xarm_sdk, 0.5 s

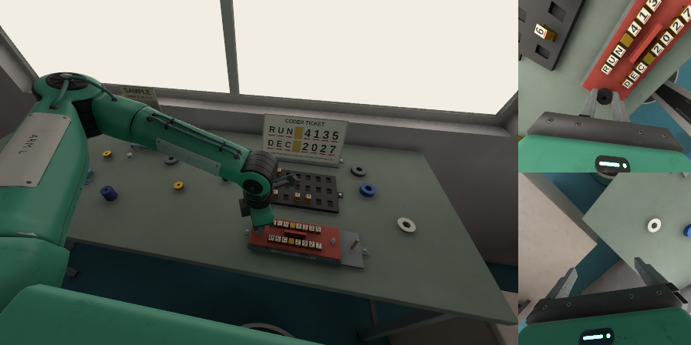R 428 -549 230, -1 -1 -100, 58 81 -1, 110. L 420 63 55, 1 0 -100, -92 -40 -1, 27. Base. Camera 134 11 562, 69 12 -72, 17 -99 0
right.set_servo_cartesian([428.4, -548.9, 230.1, -179.6, -0.1, 144.3])
right.set_gripper_position(850)
left.set_servo_cartesian([419.8, 62.6, 55.2, -179.5, 0.1, -66.5])
left.set_gripper_position(210)
base.move(0.0, 0.0, 0.0)

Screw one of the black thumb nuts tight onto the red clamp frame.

right.set_servo_cartesian([428.4, -548.7, 230.8, -179.6, -0.1, 144.3])
left.set_servo_cartesian([418.5, 63.1, 55.6, -179.4, 0.5, -68.8])
left.set_gripper_position(295)
